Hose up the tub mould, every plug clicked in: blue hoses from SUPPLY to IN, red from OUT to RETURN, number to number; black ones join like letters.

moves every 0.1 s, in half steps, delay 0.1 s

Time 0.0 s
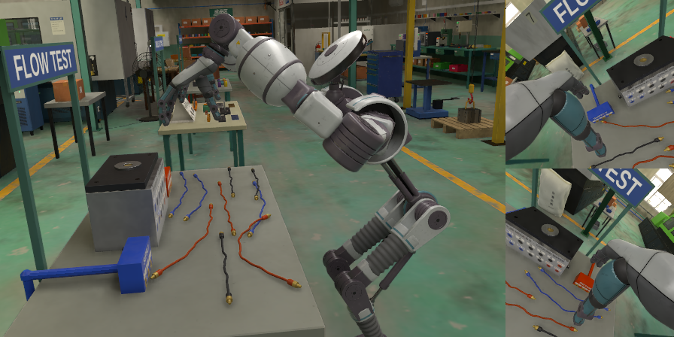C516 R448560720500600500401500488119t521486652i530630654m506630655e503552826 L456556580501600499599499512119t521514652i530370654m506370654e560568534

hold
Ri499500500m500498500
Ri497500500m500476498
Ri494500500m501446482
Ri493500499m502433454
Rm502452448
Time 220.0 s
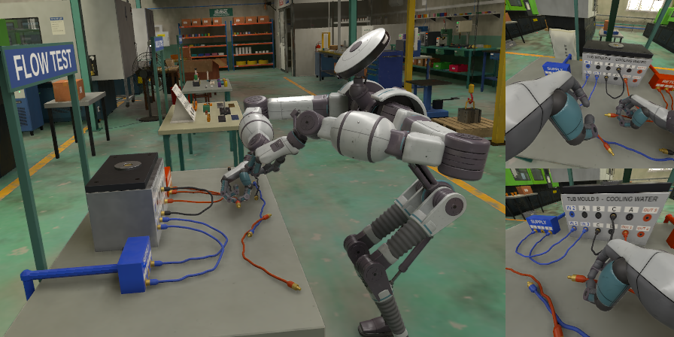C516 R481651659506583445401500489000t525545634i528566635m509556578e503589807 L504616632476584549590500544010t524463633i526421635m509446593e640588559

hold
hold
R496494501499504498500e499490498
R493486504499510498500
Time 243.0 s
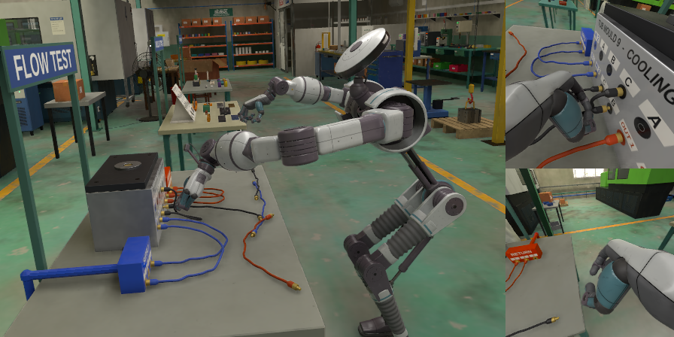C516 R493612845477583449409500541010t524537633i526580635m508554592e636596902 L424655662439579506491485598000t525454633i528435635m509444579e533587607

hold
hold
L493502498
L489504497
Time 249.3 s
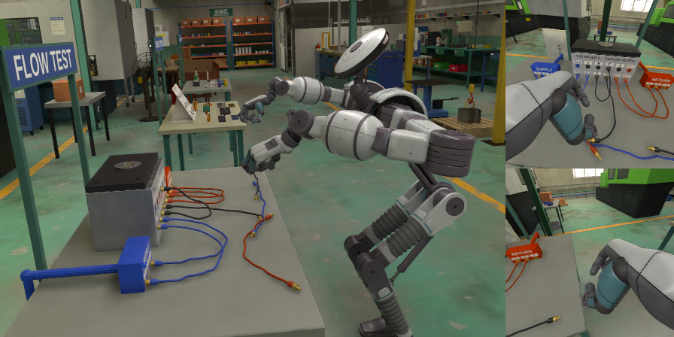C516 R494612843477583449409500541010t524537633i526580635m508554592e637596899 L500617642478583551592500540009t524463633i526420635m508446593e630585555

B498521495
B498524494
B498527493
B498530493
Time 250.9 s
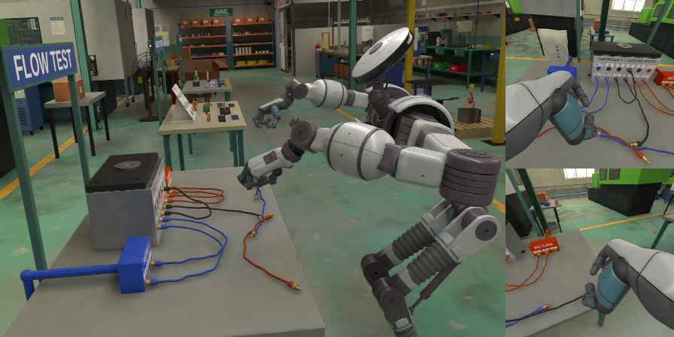C516 R512612801472583452413500550010t524537633i526580635m508554592e660596844 L499617600483583553595500531009t524463633i526420635m508446593e620585502

B497538490
B497536491
B497534492
B498532492
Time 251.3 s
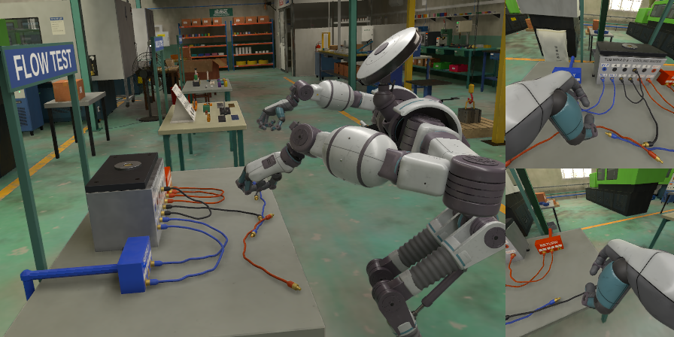C516 R517612790471583453415500552010t524537633i526580635m508554592e665596829 L498617590484583554596500528009t524463633i526420635m508446593e616585488

B498530493
B498527493
B498523495
B498519495
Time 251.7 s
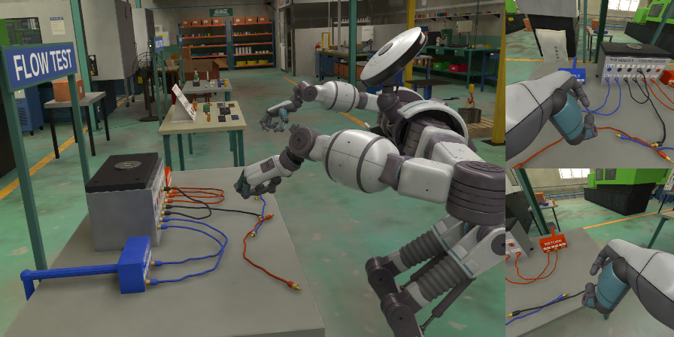C516 R519612782470583453416500554010t524537633i526580635m508554592e669596817 L497617582485583554596500527009t524463633i526420635m508446593e613585478

B498516496
B499512497
B500508498
B500504499
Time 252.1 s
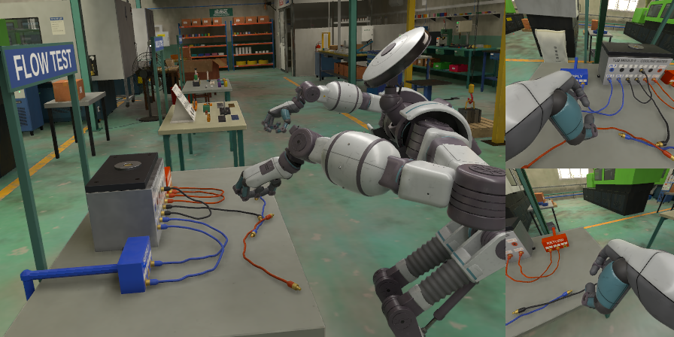C516 R521611777470583454416500555010t524537633i526580635m508554592e670596812 L497617578486583554597500526009t524463633i526420635m508446593e612585473

hold
hold
hold
hold
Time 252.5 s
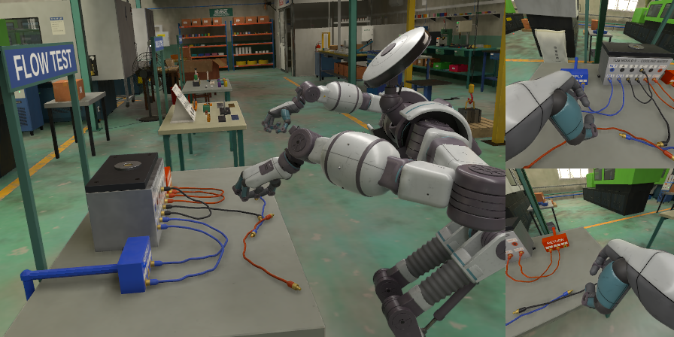C516 R521612778470583454416500555010t524537633i526580635m508554592e671596812 L497617578486583554597500526009t524463633i526420635m508446593e612585473

hold
R498504488500498500500
R497508473500494500500
R494514451500490500500
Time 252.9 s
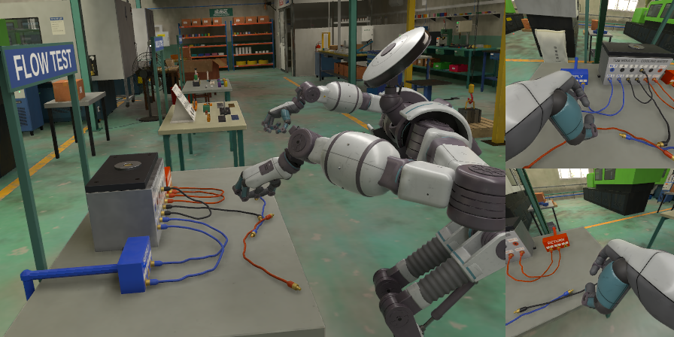C516 R521613775470583453415500553010t524537633i526580635m508554592e670595812 L497617578486583554597500526009t524463633i526420635m508446593e612585473

R491520434500486500500
R488526413500482500500e465492508
R486530401500480500500e457490510
R486532395500478500500e449486511
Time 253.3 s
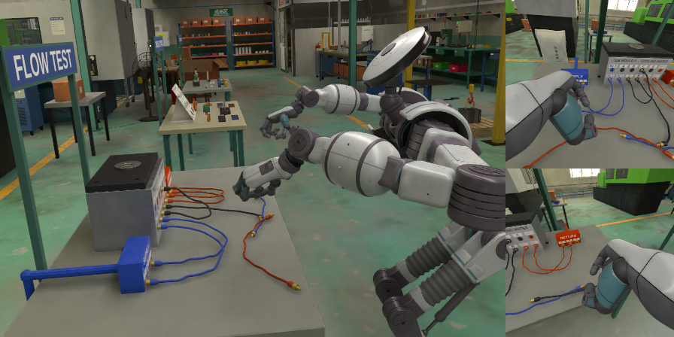C516 R519617762475583451411500545010t524537633i526580635m508554592e666594813 L497617578486583554597500526009t524463633i526420635m508446593e612585473

R486534393500478500500e445482512
R486532393498478501500e438482510
R486530395498478501500
R486532395498478501500
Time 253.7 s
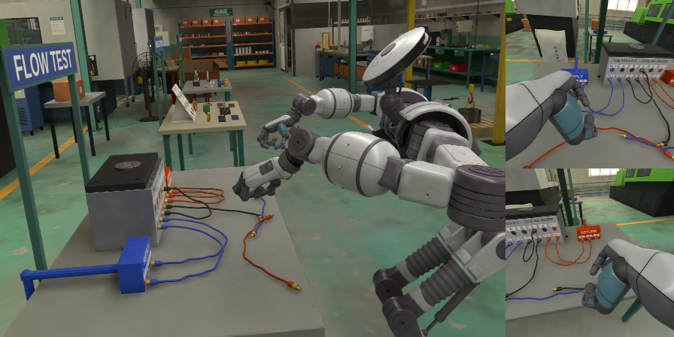C516 R516624738484583447404500529010t524537633i526580635m508554593e652590816 L497617578486583554597500526009t524463633i526420635m508446593e612585473

R486532395500478500500
R486532395500478500500
R486532393500478500500
R486532393498478501500
